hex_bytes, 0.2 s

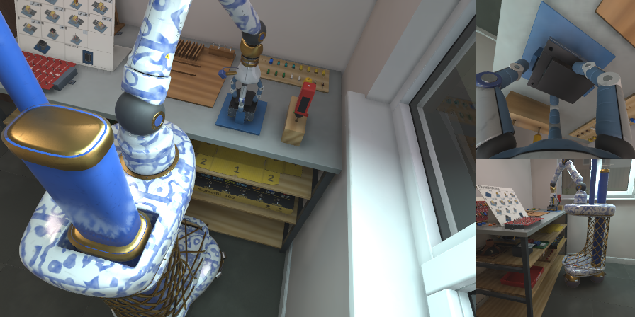R 93 676 819, 0 100 -2, 22 2 98, 74, tips 0 -55 147, 36 18 148, -36 18 149. Base. Camera 1628, 8 78 62, 99 -10 0

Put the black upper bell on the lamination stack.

80080080080080080054380080080096588C81969A88A818800800800
